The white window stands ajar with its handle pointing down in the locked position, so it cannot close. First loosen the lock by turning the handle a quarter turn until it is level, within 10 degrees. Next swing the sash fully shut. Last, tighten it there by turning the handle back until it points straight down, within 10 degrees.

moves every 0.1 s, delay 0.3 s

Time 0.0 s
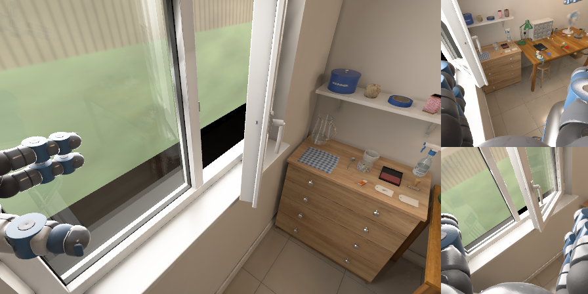C536 R577535294459515590586540533115t500428616i515570617m485570617e565553180 L458540293586520547548500412114t500572616i515429617m485429617e389562201

hold
R500500501t500505500i500494500m500494500
R500501503t500511500i500488500m500488500
R500501503t500511500i500489500m500489500
Rt500510499i500490499m500490499
Rt500510499i500490499m500490499
Rt500511500i500489500m500489500
Rt500511500i500488500m500488500
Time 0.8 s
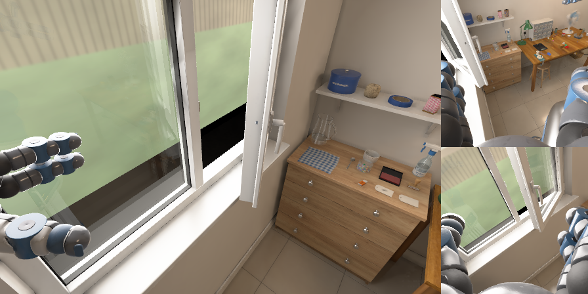C536 R577536295459515590586540533099t500438617i515559618m485559618e566552181 L458540293586520547548500412114t500572616i515429617m485429617e389562201

Rt500512500i500488500m500488500
R500499502500500499500t500502500i500498500m500498500
R499498505499500497500t500511499i500492499m500492499
R499496509498500495500t500503500i500497500m500497500
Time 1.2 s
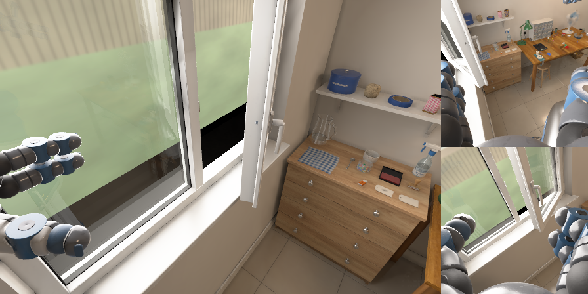C536 R577536295459515590586540533078t500449616i515549618m485549618e566552181 L458540293586520547548500412114t500572616i515429617m485429617e389562201

R499494513497500493500t500508499i500493499m500493499
R498493517496500491500t500516496i500486497m500486497e496479516
R497492521496500489500t500499500i500500501m500500501e495476520
R496492525495499487500t500496501i500503501m500503501e497475524
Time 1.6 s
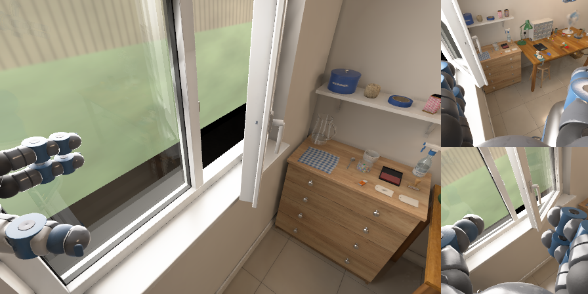C536 R577535297460518590587536532062t500458616i515542617m485542617e566550183 L458540293586520547548500412114t500572616i515429617m485429617e389562201

R494492529495498486500e498474529
R493493534495498486500e498473534
R491494539494497486500e499473539
R489497543494495485500e501473544
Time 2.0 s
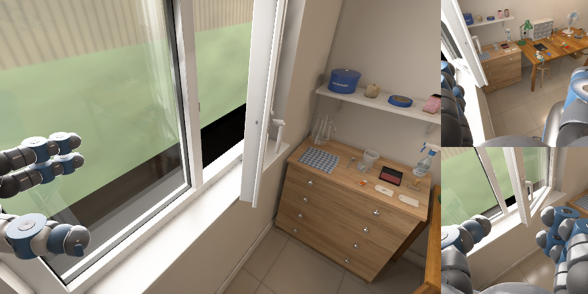C536 R576531306463530588592523531053t500462615i515537617m485537617e565540192 L458540293586520547548500412114t500572616i515429617m485429617e389562201

R488500547494494485500e502476548
R488503550494493486500e503479551
R487507552494492488500e504484555
R486511553495491489500e506488556
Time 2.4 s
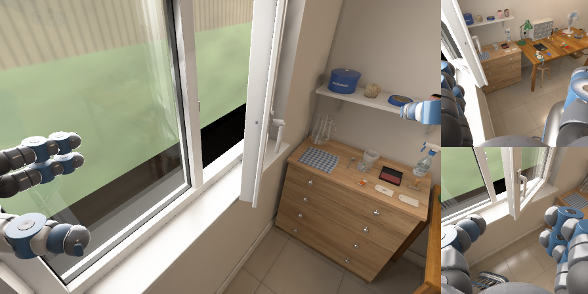C536 R572529322467546582594505535059t500458616i515540618m485540618e564528209 L458540293586520547548500412114t500572616i515429617m485429617e389562201

R486516554495490490500e508494557
R486519553496490492500e509499558
R487523552496490494500e510505557
R490525550497491497500
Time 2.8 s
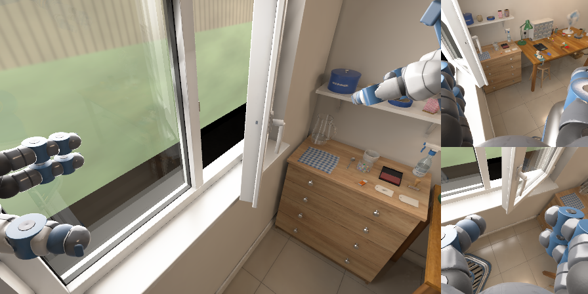C536 R566532345467560573588491546059t500458616i515540618m485540618e566520233 L458540293586520547548500412114t500572616i515429617m485429617e389562201

R492527547498491499500
R494528543498491500500e514518549
R497529540499492501500e516522546
R501530537499494503500e516525541
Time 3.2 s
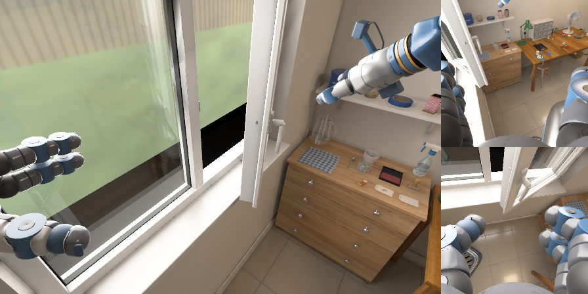C536 R560542368463568564579487560059t500458616i515540618m485540618e571522259 L458540293586520547548500412114t500572616i515429617m485429617e389562201

R502529533500495504500e514527537
R505528529500496504500e514528532
R507527525500497505500e513527528
R508525521500498505500e512525523
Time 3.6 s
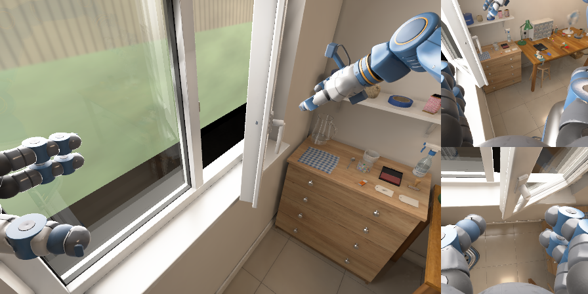C536 R558555386454569556571490570059t500458616i515540618m485540618e577532280 L458540293586520547548500412114t500572616i515429617m485429617e389562201

R508523518500499505500e511525519
R509520515500500504500e509522515
R508517512501500504500e508518511
R506513509501500503500e506515508
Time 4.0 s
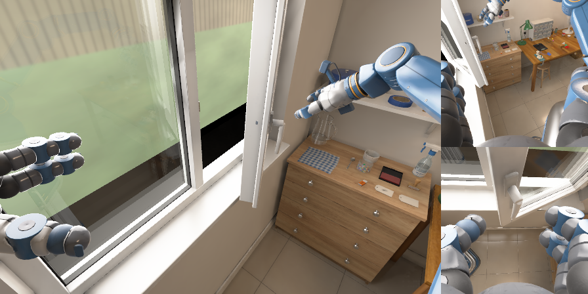C536 R561568399446565553568496573059t500458616i515540618m485540618e584547295 L458540293586520547548500412114t500572616i515429617m485429617e389562201

R506510506500500502500
R503506503
hold
hold
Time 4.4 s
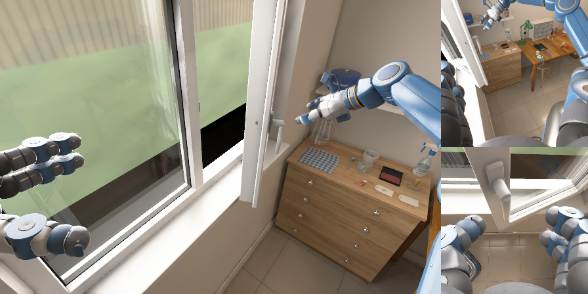C536 R565575404443562554568499573059t500458616i515540618m485540618e586552299 L458540293586520547548500412114t500572616i515429617m485429617e389562201

hold
hold
R498509501500499501500t500501500i500499500m500499500
R494518503500498501500t500504499i500497499m500497499
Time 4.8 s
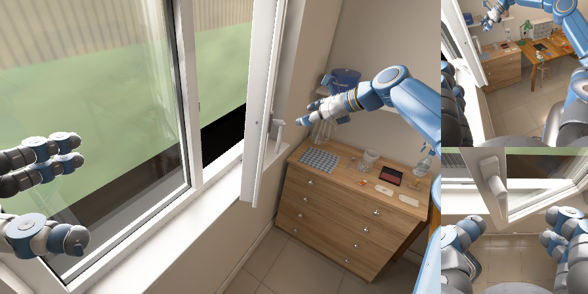C536 R565576405442562553568500574059t500458616i515540618m485540618e586554300 L458540293586520547548500412114t500572616i515429617m485429617e389562201

R490527505501496501500t500503500i500498500m500498500
R488533506501494501500t500505499i500496499m500496499
R487536506501493501500t500512497i500490498m500490498
R486535507501492501500t500504500i500496500m500496500
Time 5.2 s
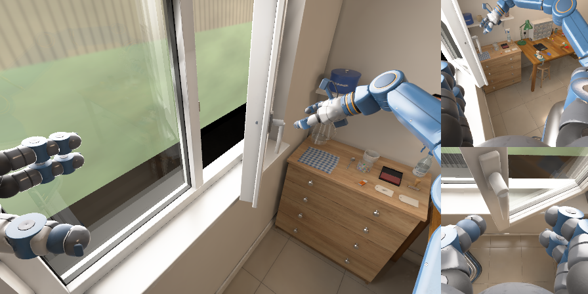C536 R564580405441561552567500575058t500459616i515539617m485539617e587555301 L458540293586520547548500412114t500572616i515429617m485429617e389562201

R485535507501492501500
R484533508501492502500t500504500i500497500m500497500
R485528508501492502500t500501501i500499501m500499501
R486522507501493501500t500502500i500499500m500499500
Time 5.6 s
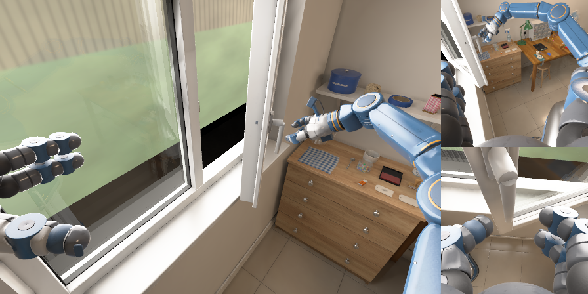C536 R558595408435560547558500581043t500467615i515533616m485533616e588564306 L458540293586520547548500412114t500572616i515429617m485429617e389562201

R490516505501496500500t500509497i500493498m500493498
R493510503t500502500i500496500m500496500
R496504501t500506498i500495499m500495499
Rt500498501i500501501m500501501
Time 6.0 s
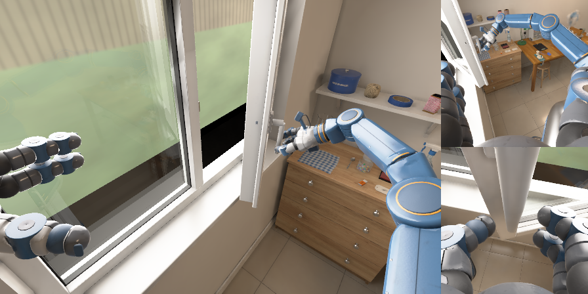C536 R551609412428557539548500588041t500469616i515532617m485532617e584576314 L458540293586520547548500412114t500572616i515429617m485429617e389562201

Rt500502500i500498500m500498500
Rt500508497i500493498m500493498
Rt500500502i500497501m500497501
Rt500501500i500498500m500498500
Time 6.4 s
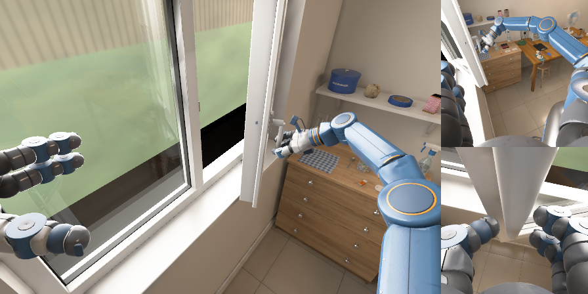C536 R550611413428557539547500588032t500473614i515528616m485528616e583576314 L458540293586520547548500412114t500572616i515429617m485429617e389562201

Rt500497502i500501501m500501501
Rt500504501i500495501m500495501
Rt500509501i500490501m500490501
Rt500507500i500492500m500492500
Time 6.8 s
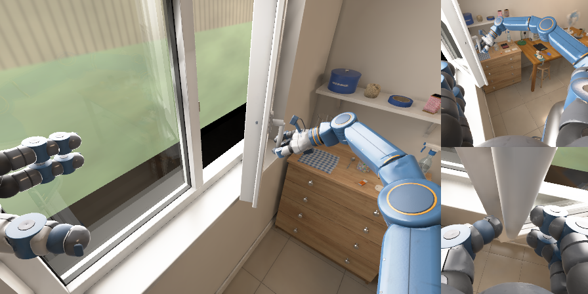C536 R550611413428557539547500588027t500475615i515525617m485525617e584576314 L458540293586520547548500412114t500572616i515429617m485429617e389562201

Rt500508496i500492496m500492496
Rt500514490i500488492m500488492
Rt500519486i500485490m500485490
R501499501i500488492
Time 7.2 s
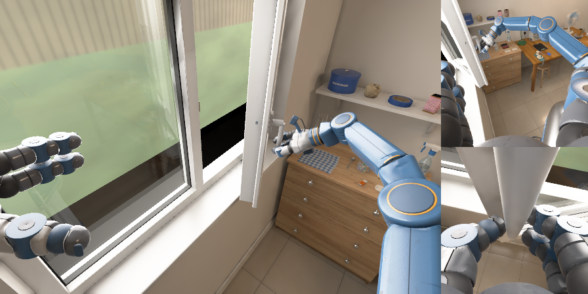C536 R550611413428557539547500588014t500481616i515517617m485517617e584576314 L458540293586520547548500412114t500572616i515429617m485429617e389562201

R501498502t500517488i500489494
R502498507504500499500
R504497513509500498500i499490494m501487492
R507496523513501497500
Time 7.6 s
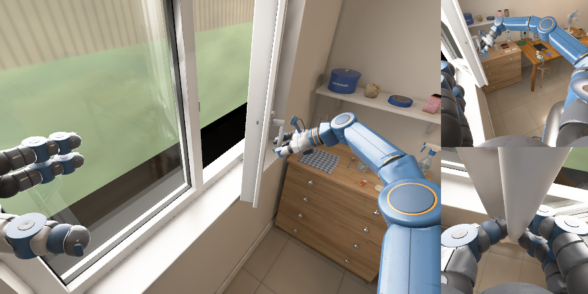C536 R549611413428558539547500588008t500483614i516513614m484515615e583576315 L458540293586520547548500412114t500572616i515429617m485429617e389562201

R510494532517502497500t500519487i500490493
R512492537519502496500i500494495m503492495
R513494531518501495500t500514490i500497498m501496498
R505490525518501496500t500508495i501499502m500498500
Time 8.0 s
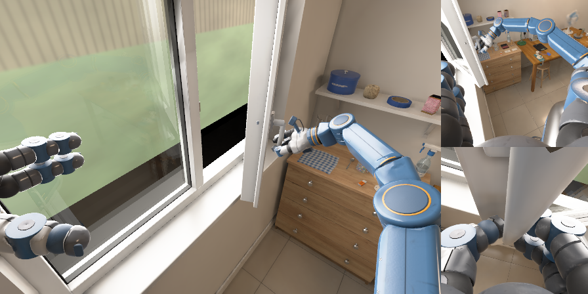C536 R551609420430553548546482587000t500487612i515505610m484506610e583579318 L458540293586519547548501412114t500572616i515429617m485429617e390562203

R504489525518500496500i500499501
R502487526518500495500
R503486524517500494500
R504484520516500494500
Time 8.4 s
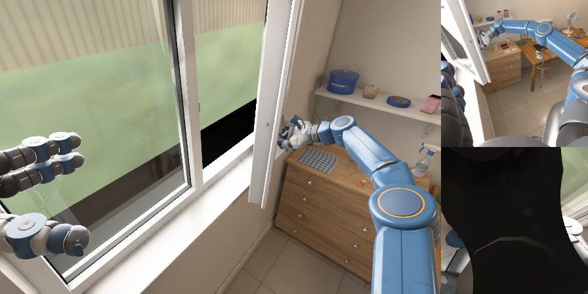C536 R553607427433544560546460580000t500491609i515504609m484504609e582582320 L458539294586519547548501412114t500572616i515429617m485429617e389562204

R505483519517500494500t500508495m501500500
R504481519517499494500t500507497i500501501m501501501
R503480517517499494500t500503499i500504503m501504503
R503478516517500494500t500500501i500507504m500506504
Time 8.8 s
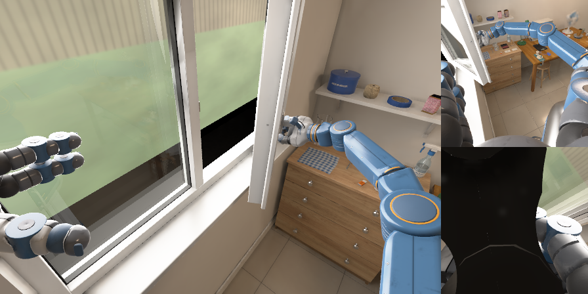C536 R554603431436530571543438566000t500491609i515504609m484504609e586584316 L458539294586519547548501412114t500572616i515429617m485429617e389562203

R503477514516500493500t500497503i500509506m500509505
R502476513516500493500t500504498i500503501m500503501
R501475512517500493500t500512491i500495496m500495496
R500474510517500493500t500515489i500492494m500492494
